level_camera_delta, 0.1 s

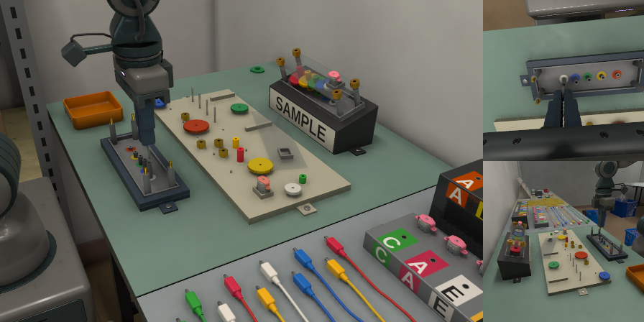R -143 365 658, 0 100 0, -48 0 88, 2. Camera 1275, 1 53 85, 100 -1 0

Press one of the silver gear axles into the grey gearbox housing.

R499508500500500500498
